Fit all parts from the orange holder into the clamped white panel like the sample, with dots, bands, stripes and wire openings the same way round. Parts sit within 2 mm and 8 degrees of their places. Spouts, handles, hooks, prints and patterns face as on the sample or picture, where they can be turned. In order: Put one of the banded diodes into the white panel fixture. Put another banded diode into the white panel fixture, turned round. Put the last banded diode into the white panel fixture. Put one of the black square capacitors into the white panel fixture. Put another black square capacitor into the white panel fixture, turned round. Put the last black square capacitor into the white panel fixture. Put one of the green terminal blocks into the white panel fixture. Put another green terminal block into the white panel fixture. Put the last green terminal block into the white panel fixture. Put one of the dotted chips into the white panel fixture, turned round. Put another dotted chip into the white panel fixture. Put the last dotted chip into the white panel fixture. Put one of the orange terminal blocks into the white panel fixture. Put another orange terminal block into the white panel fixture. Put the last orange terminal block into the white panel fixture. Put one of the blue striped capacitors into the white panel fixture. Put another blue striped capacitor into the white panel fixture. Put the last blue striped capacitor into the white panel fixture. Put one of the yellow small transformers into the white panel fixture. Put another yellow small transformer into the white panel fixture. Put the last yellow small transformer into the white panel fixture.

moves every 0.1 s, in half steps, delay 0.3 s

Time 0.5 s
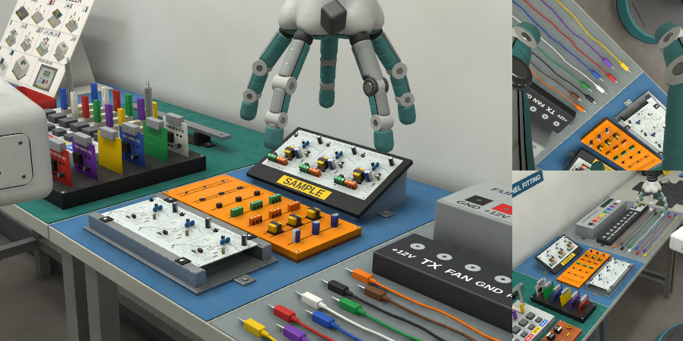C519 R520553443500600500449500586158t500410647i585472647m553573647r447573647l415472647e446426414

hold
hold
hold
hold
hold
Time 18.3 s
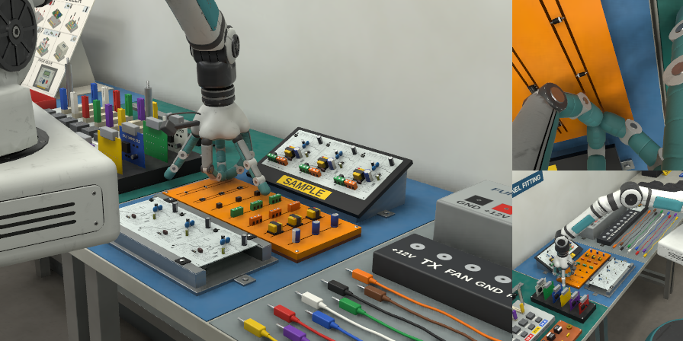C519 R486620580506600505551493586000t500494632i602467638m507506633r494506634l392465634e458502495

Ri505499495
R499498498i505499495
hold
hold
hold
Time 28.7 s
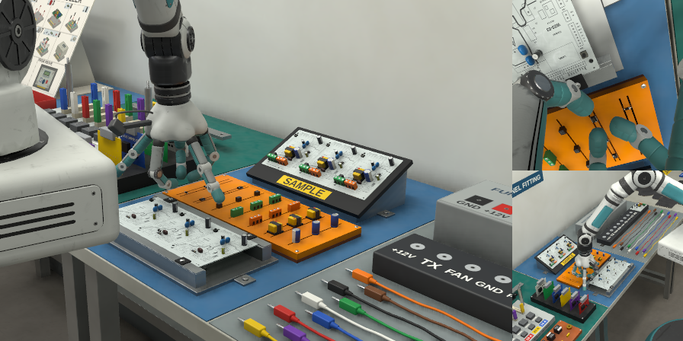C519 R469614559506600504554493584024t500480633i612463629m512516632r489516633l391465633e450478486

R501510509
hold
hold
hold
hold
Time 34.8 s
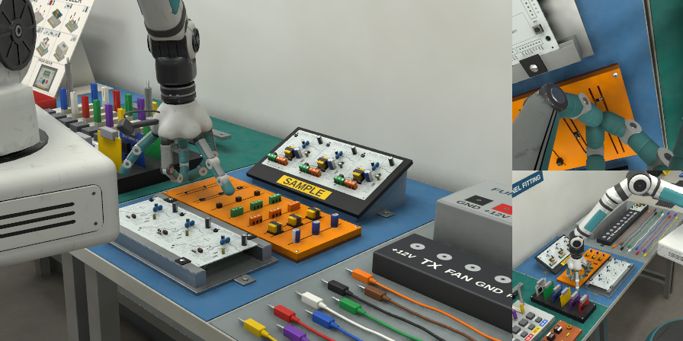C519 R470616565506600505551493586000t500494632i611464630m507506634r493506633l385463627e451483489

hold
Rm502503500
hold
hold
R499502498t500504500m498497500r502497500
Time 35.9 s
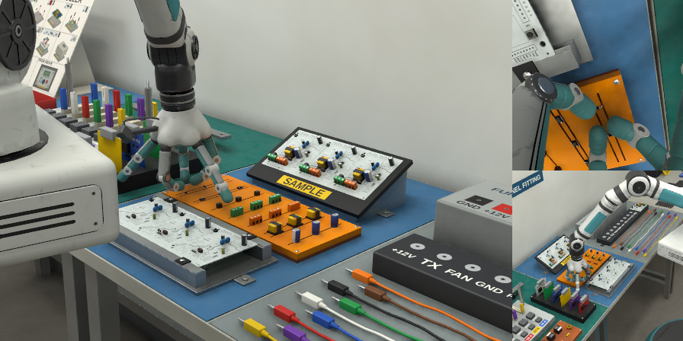C519 R470619565506600505551493586015t500484632i613463629m510513632r491513633l387464629e451486490

R499504498t500506496i496501503m496495496r504494496l504501503
R499504498t500499501i502499498m501501501r500500501l499500499
R499504498t500497503r498503502
Ri504499497m502503503l496499497
Ri504499496
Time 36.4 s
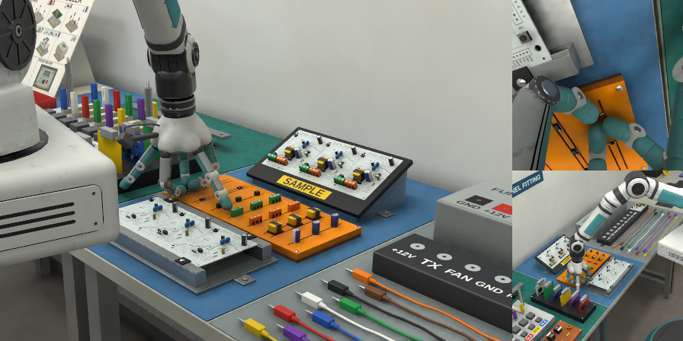C519 R470622565506600505551493586004t500490628i608465634m507509629r494508630l391464632e451487491

Rt500498502
Rm500500501
Rt500500501r501499500
Rt500503501m497497500r503496500
Rt500504501m497496500
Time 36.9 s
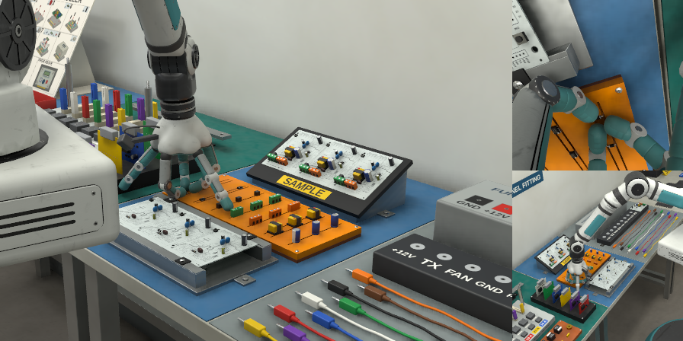C519 R470622565506600505551493586012t500487631i611464630m509511632r491512632l387463629e451487491

Rt500504501m497496500r503496500
Rt500504501m497496500r503496500
Rt500504501m496496501r504496501
Rt500504500m496496501r505495501
Rt500501499m498500498r502500498
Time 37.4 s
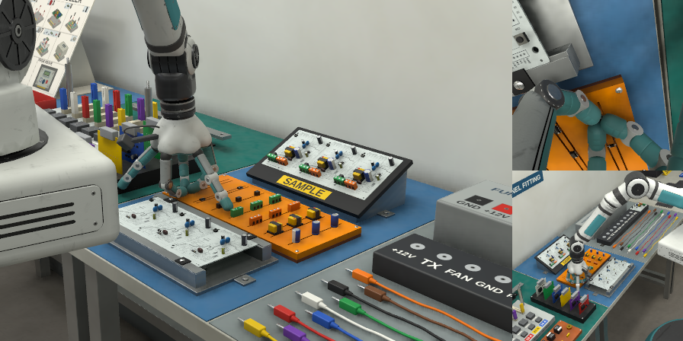C519 R470622565506600505551493586004t500491632i613463629m507508633r493508633l387463629e451487491

Rt500503496i497501503m497498496r503499496l502501502
Ri494502505r503499495l506502505
Rr503498497l507502506
R500500496i494502505l506502505
Ri494502505r503499498l506502505
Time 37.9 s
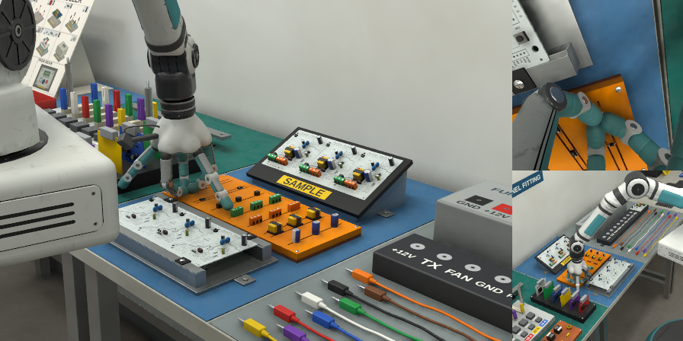C519 R470622565506600505551493586001t500493632i612464630m507507633r493506633l388464630e451487491

Ri494502505r504498497l506502505
Ri494502504l506502505
Ri494502504
Ri494502504m496498497r504498498l504501503
Ri494502504l504501503
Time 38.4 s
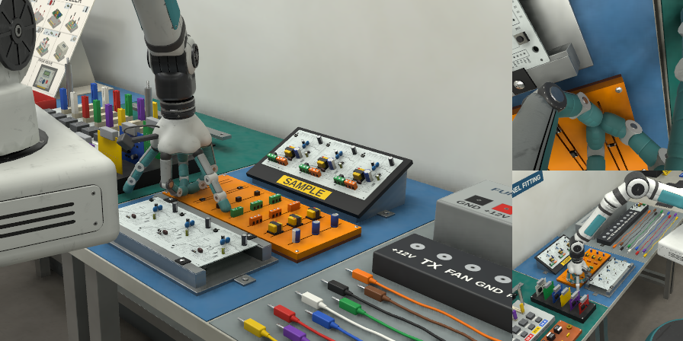C519 R470622565506600505551493586001t500493632i603467637m507507633r493506633l393466635e451487491

hold
Ri501499499l497499497
Ri501499499
Rl499500499
Ri502500499l498499499
Ri502500498
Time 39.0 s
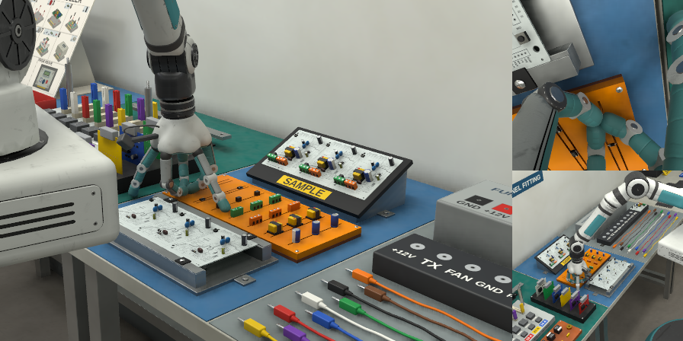C519 R470622565506600504551493586001t500493632i596469642m507507633r494506633l394466636e451487491

hold
Ri502499499l497499497
Ri504499498l498499498
Ri504499498l499500500
Ri501500499l501500501
Ri501499499
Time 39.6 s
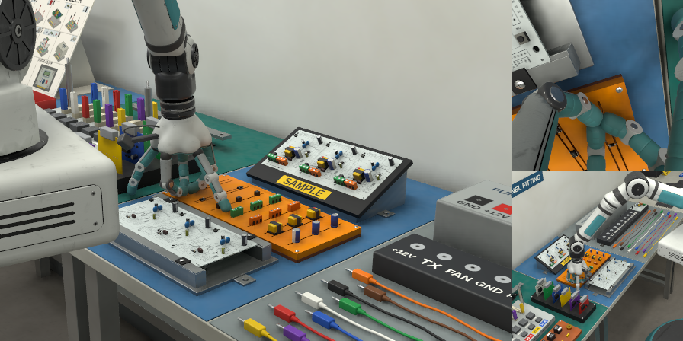C519 R470622565506600504551493586001t500493632i598468640m507507633r494506633l393465634e451487491

Ri501499499l499500499
Rl499500499
Ri509497493l495499495
R499494498l494498495
R499488498i508498493l495498495
R501480497i505499495
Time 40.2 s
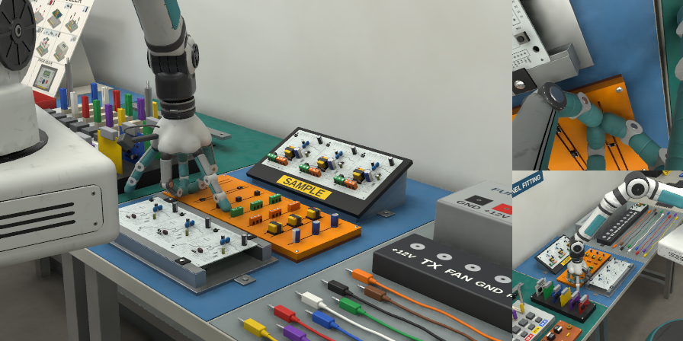C519 R470622565506600505551493586001t500493632i602467638m507507633r494506633l392465634e451487491

R501476497l499500500
R499474498l501500501
R498474497
R498482497
hold
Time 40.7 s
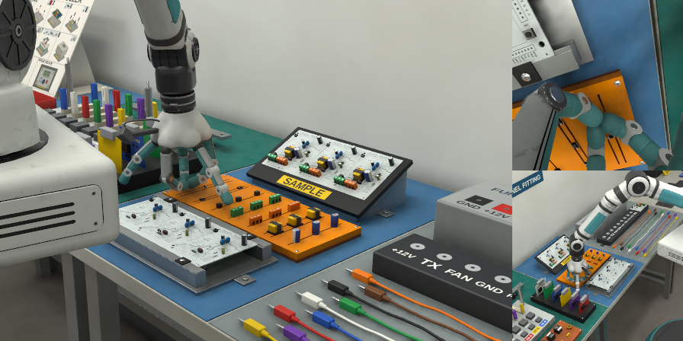C519 R470619565506600505551493586000t500493632i611464630m507507633r494506633l388464630e451485490

Rl499500499
hold
R501496497
R498492492
R496488484
R493482476
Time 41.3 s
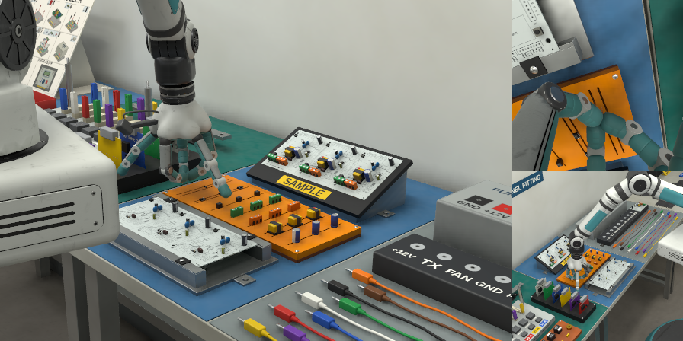C519 R470616565506600505551493586000t500493632i612464629m507507633r494506633l392465633e450483489

R489480469499500503500
R484484456
R482486444499500503500
R479490439498500504500
R481496442
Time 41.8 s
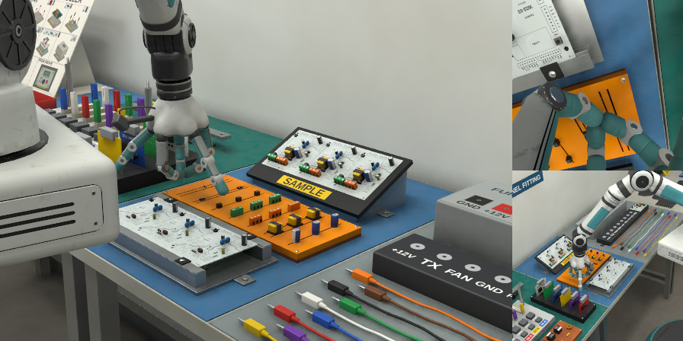C519 R468613560505600504551494586000t500493632i612464629m507507633r494506633l392465634e450478486

R485500453499500503500
R489498465499500503500
R494498481
R498498492
hold
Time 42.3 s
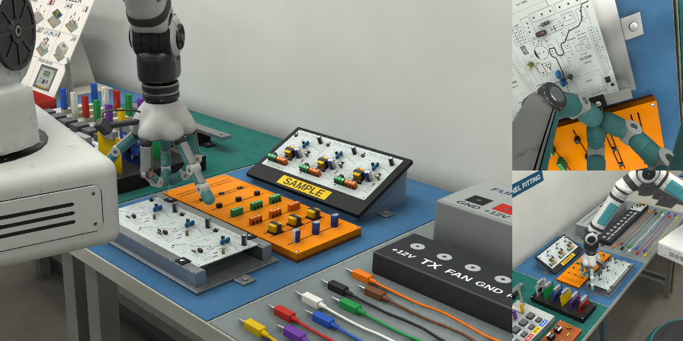C519 R463611545502600504551496586000t500493632i612464629m507507633r494506633l392465634e448469480

hold
R502498492500490500500
R503498485500476500500
R506498478500462500500
R509498472502452499500
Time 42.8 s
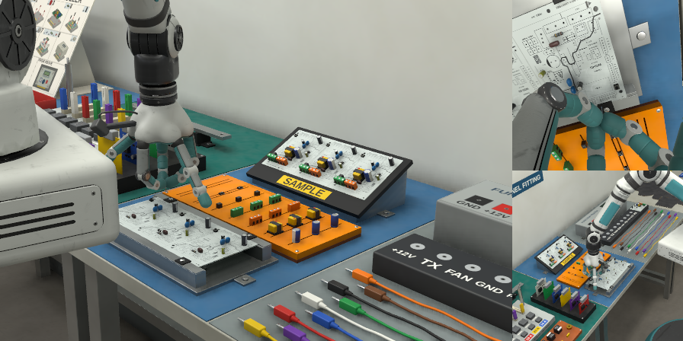C519 R463611544502600503550496586000t500493632i612464629m507507633r494506633l392465634e448468479

R512498465502442499500
R512498461500432500500
R512498461500428500500
R513498458502426499500
R514498455500426500500
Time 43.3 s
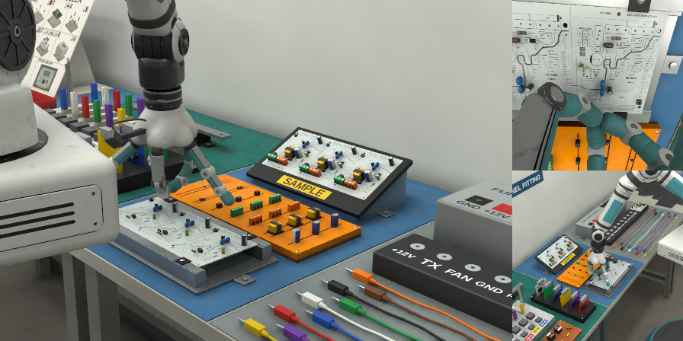C519 R465611537500600504508496600000t500493632i612464629m507507633r494506633l392465634e450466477

R513498458500426500500
R514498460501426502500
R513498458501424502500
R515498457500424500500
R513498458502426499500
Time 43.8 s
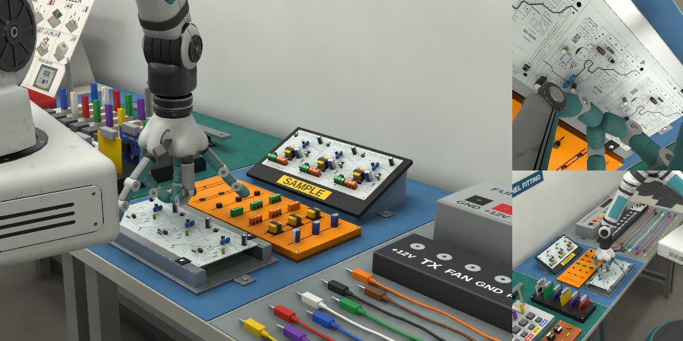C519 R469611525496600504436495577000t500493632i612464629m507507633r494506633l392465634e454462471

R513498458500426500500
R513498458500424500500
R514500460500424500500
R513502458500426500500
R514504460500428500500
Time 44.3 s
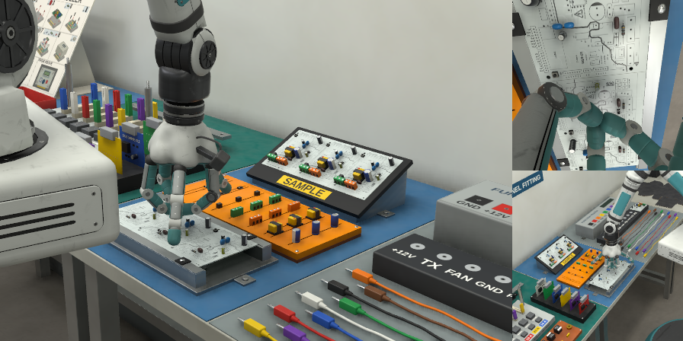C519 R473611514494600501401494516000t500493632i612464629m507507633r494506633l392465633e457459467

R512506461500430500500
R511506466500438500500
R508506470500448500500
R505506476498460501500
R504508484498472501500
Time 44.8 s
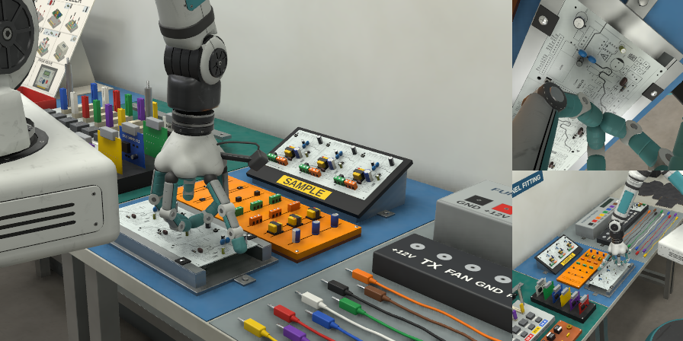C519 R476613504494600498410494456000t500493632i612464629m507507633r494506633l392465633e460459465

R503510489500484500500
R500512493502492499500
hold
R501502497500500500500
hold
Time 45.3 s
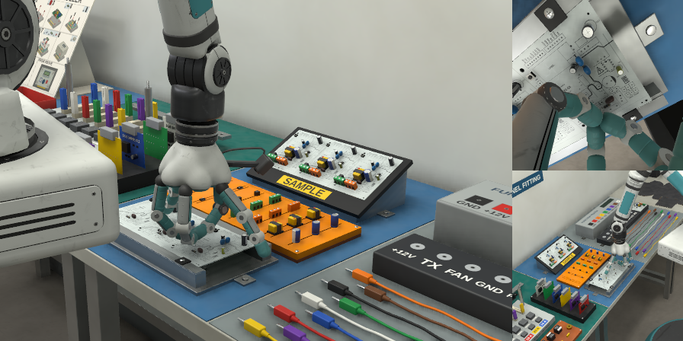C519 R477615500495600495427493432000t500493632i612464629m507507633r494506633l392465633e461460466

R499498498
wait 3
R497498499
hold
hold
R502500496
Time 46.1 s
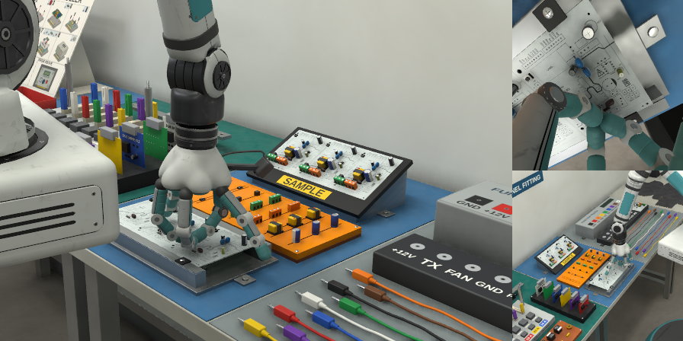C519 R478616500495600495427493432000t500493632i612464629m507507633r494506633l392465633e462460466

hold
R501498497
hold
hold
R499498498
